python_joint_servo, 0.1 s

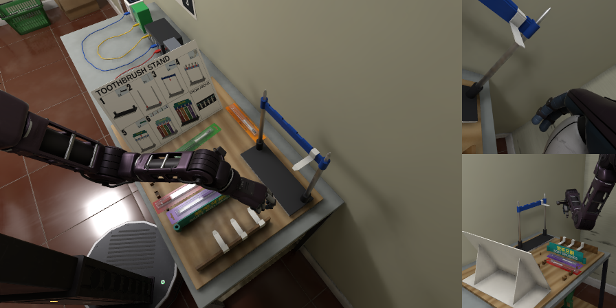R joints 10 16 100 97 -17 -63 -1, 20 -644 234, -13 -15 -98, -25 -95 18, 40, tips 13 13 104, 20 66 105, 6 65 105, -9 34 55, -18 33 50. Torso joints 923. Base. Camera -221 -584 893, 52 0 -86, -6 -100 -4
arm.servo_j([0.167, 0.273, 1.749, 1.701, -0.302, -1.103, -0.017])
arm.gripper.move(0.040)
arm.move_thumb(0.013, 0.013, 0.104)
arm.move_index(0.020, 0.066, 0.105)
arm.move_middle(0.006, 0.065, 0.105)
arm.move_ring(-0.009, 0.034, 0.055)
arm.move_little(-0.018, 0.033, 0.050)
torso.move(0.923)
base.move(0.000, 0.000, 0.000)

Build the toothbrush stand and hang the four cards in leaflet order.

arm.servo_j([0.227, 0.246, 1.806, 1.667, -0.467, -1.078, 0.113])
arm.move_thumb(0.013, 0.013, 0.105)
arm.move_index(0.020, 0.067, 0.105)
arm.move_middle(0.005, 0.066, 0.105)
arm.move_little(-0.017, 0.033, 0.050)
